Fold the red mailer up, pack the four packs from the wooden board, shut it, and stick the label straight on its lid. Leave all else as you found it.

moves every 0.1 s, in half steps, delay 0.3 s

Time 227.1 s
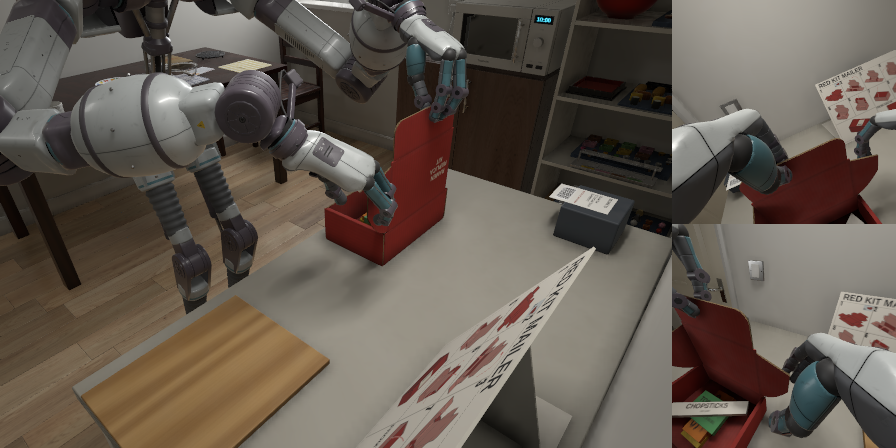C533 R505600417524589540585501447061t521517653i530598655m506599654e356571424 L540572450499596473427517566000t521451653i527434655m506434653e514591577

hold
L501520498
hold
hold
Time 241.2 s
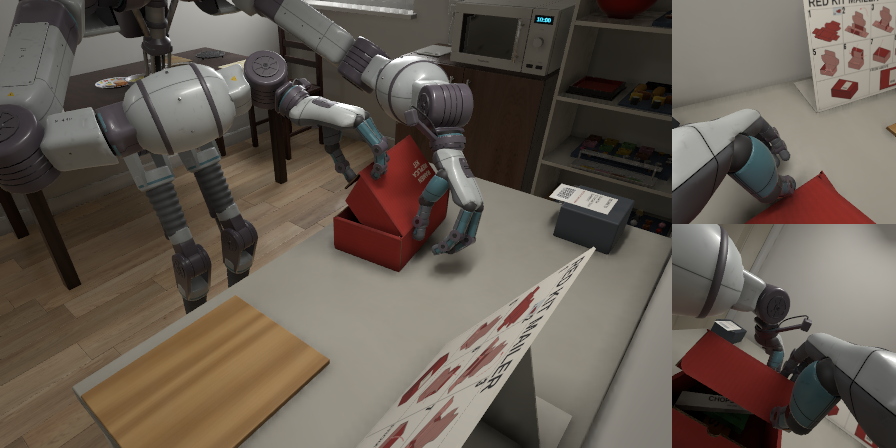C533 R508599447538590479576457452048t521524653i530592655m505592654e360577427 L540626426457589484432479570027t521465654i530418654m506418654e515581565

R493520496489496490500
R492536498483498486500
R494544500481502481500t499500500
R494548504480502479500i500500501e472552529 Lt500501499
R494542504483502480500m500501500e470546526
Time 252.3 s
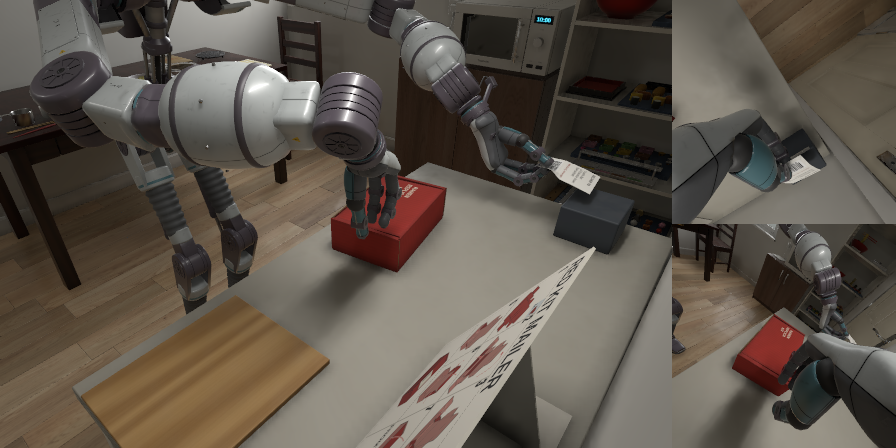C533 R509608415498600497554504584029t521533653i530582654m506583654e396558429 L607610471574505433504400497000t521448652i529433654m506432654e537555608

L500498500i500504498
R497500501 L497496501
L497496503
hold
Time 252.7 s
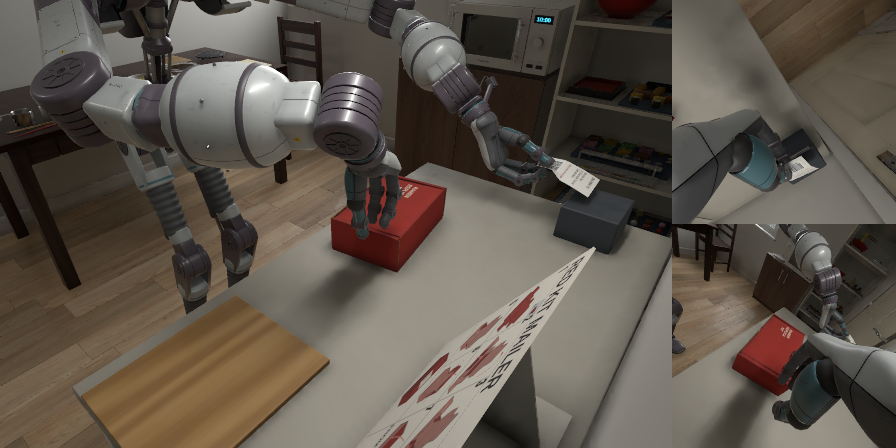C533 R509609415498600497554504584029t521533653i530582654m506583654e396557429 L607610471574505433504400497000t521449653i530434655m506432654e537555608

R499500502 L500500500
hold
hold
L471498505499498502500
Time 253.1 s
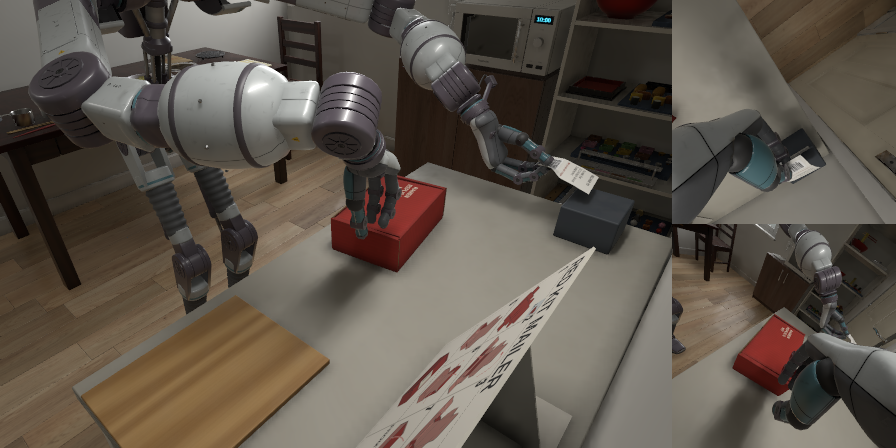C533 R509608415498600497554504584029t521533653i530582654m506583654e395558429 L607609472574505433504400497000t521449653i530433654m506432654e537555608

L427496512501496504500
L393496520501496504500t501492497i500505498
L384494521500494506500t501490497i500506498m500504498
L384494521500494506500t501489496i500507498
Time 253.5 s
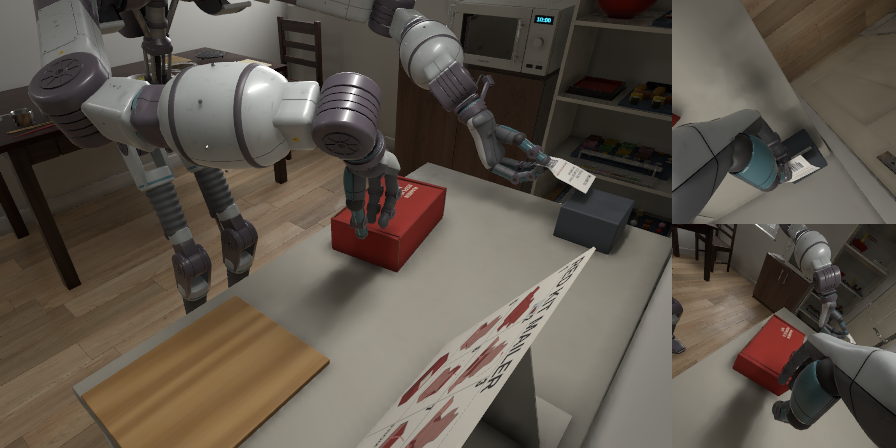C533 R509609415498600497554504584029t521533653i530582654m506583654e395558429 L603609472575506434505400497000t521449653i530433654m506432654e537555609

L386492520500494506500t501488496m500505498
L386496520500494506500i499508497
L385496517500494506500
L384494519500494506500
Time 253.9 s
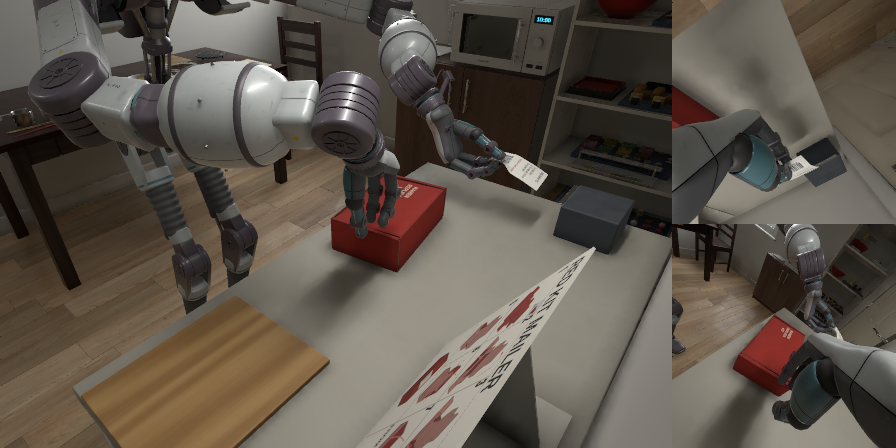C533 R509608415498600497554504584029t521533653i530582654m506583654e395558429 L580608477577509437509400497000t522449653i530433654m506432654e536557615

L384494519500496506500e497510495
L384494515498494506500e497512482
L385496505498494506500
L388498482500494506500
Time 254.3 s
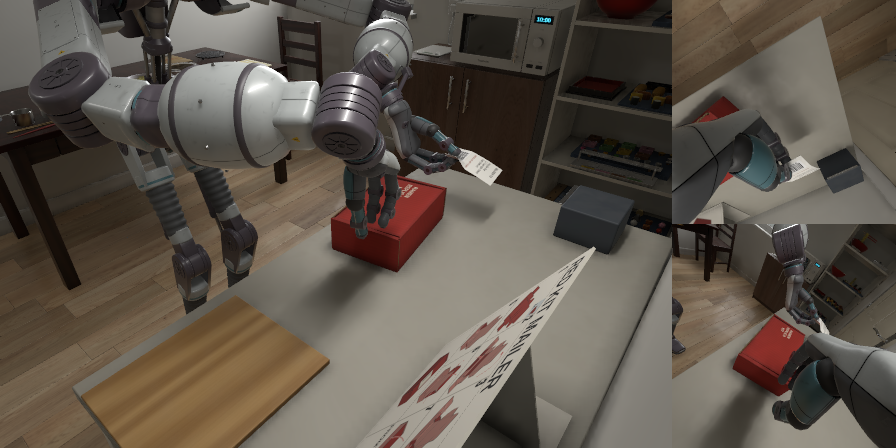C533 R509608415498600497554504584029t521533653i530582654m506583654e395558429 L556607481579513440514401497000t521449653i530434654m506432654e536560617

L396498458500494506500
L406500434500494506500
L418502416500494506500
L425502406500494506500t501492497i500504498m501503498
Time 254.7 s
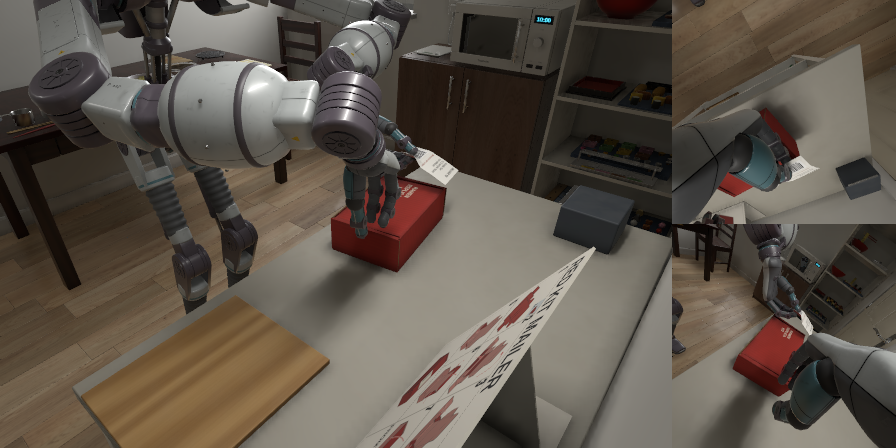C533 R509608415498600497554504584029t521533653i530582654m506583654e395558429 L533606480580516442518402498000t521449653i529434654m505432654e535563611

L428502405500494506500
L445502430
L473502466i500505498m500504498
hold
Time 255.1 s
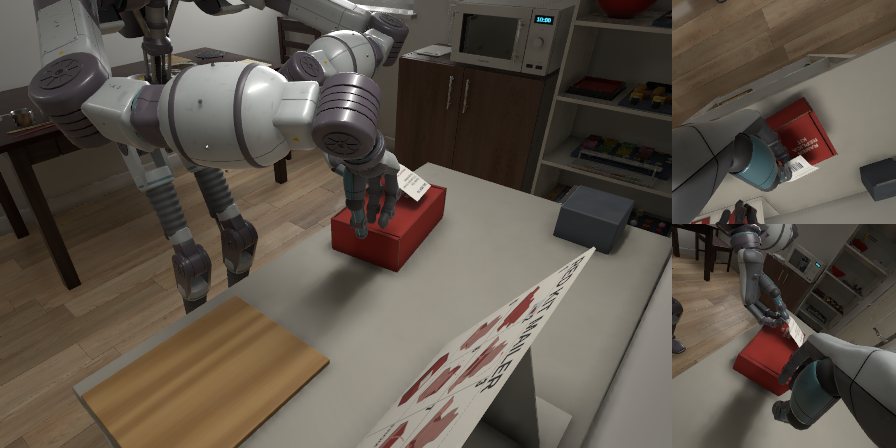C533 R509609415498600497554504584029t521533653i530582654m506583654e395558429 L517607463582519446523403499000t521448653i530433654m506432654e530569588

Lt500493498i500505499
hold
hold
hold
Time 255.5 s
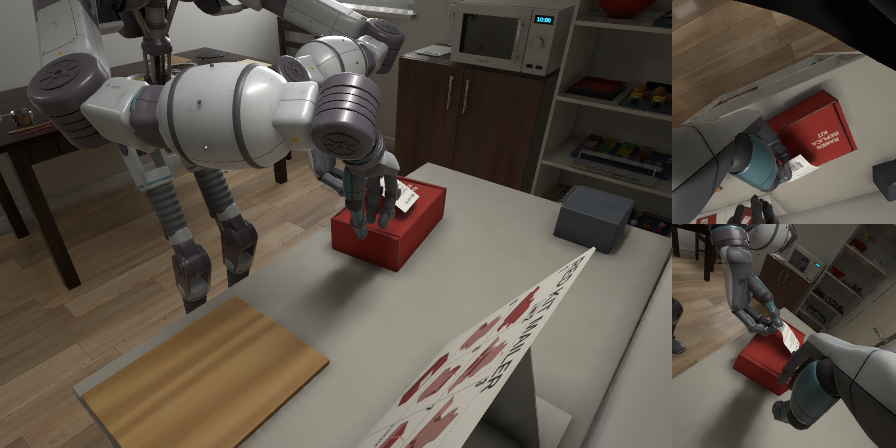C533 R509608415498600497554504584029t521533653i530582654m506583654e395558428 L511607457582520447524403499000t522448652i530433654m506432654e526571576

hold
L500500500
hold
hold
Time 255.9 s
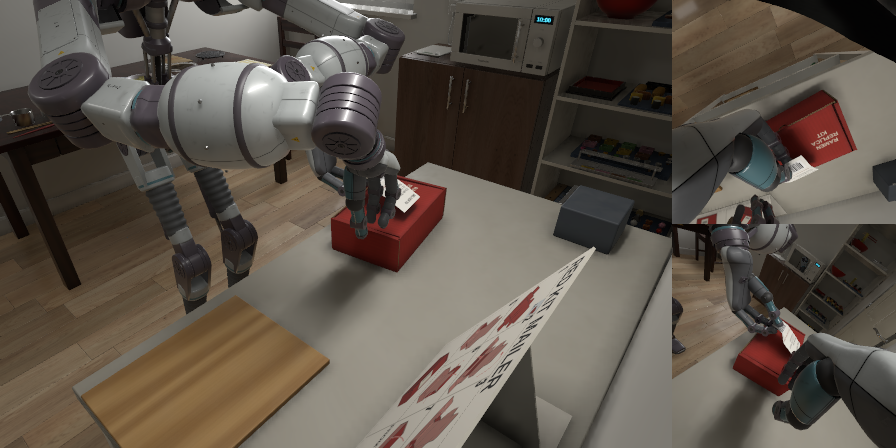C533 R509609415498600497554504584029t521533653i530582654m506583654e395558429 L511607457582520447524403499000t521449653i530433655m506432654e526571577

hold
R517504526502500501500 L506506496511500506500
R533506553503500499500 L511512493522500511500
R545506569e525508514 L511516491525500521500t500491497
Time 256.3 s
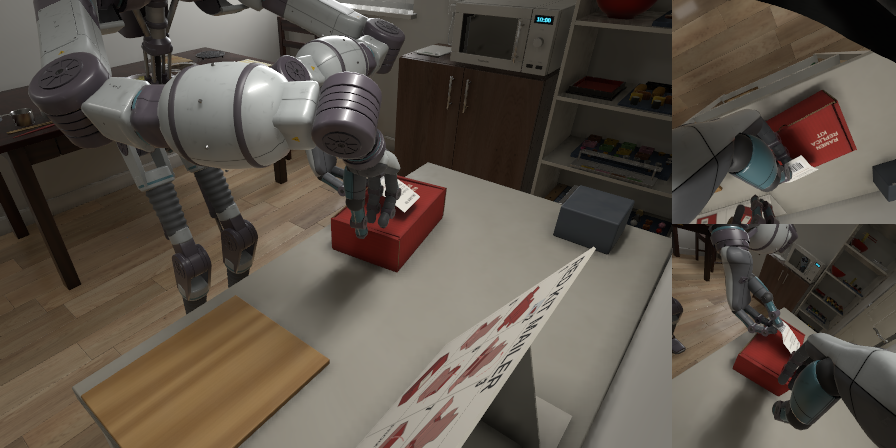C533 R509609415498600497554504584029t521533653i530582654m506583654e395558429 L512607457582520447524403499000t521449653i530433655m506432654e526571577

R544506565503500499500e525504514 L508520494521500526500t500492497m500503499
R543506567 L503514497513500519500t500491497i500506498m500504499
R542508566503500499500 L500508500506500508500t500492497i500505498
R541508568503500497500
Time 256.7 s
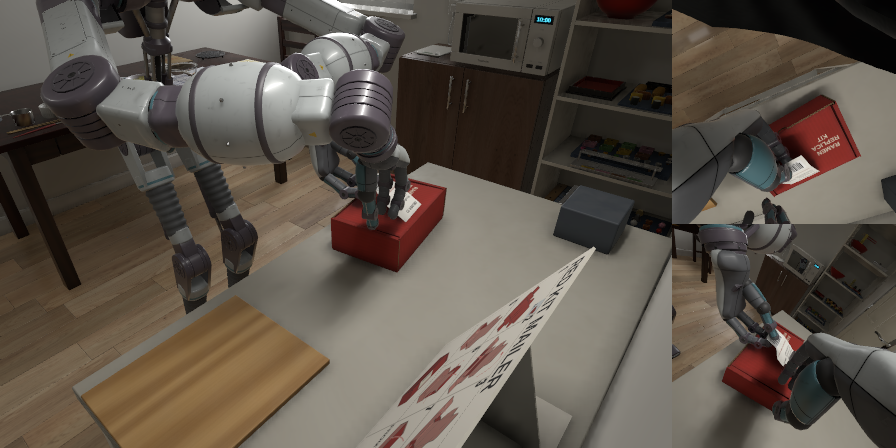C533 R515609425498600498554503584029t521533653i530582654m506583654e398559430 L513611456579536450533407487000t521449653i530433655m506432654e525570574

R538510563 Lm501503498
R531528552503500499500
R524540535503500499500
R514548521e508518513
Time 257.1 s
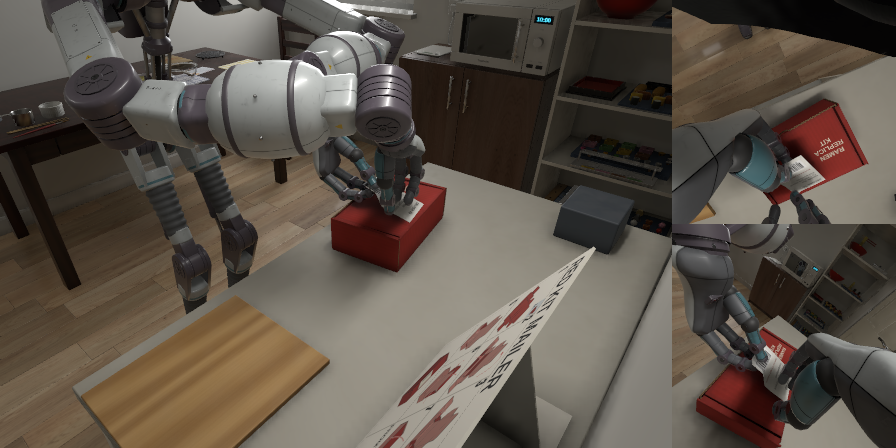C533 R524611439499600500554500584029t521533653i530582654m506583654e404561434 L513612456577542452539410483000t521449653i530433654m505433654e525570573

R507542511 L500500500
R501526504501500498500
Lt500494498i499504499m500503499
Lt500498500i500502500m500501500
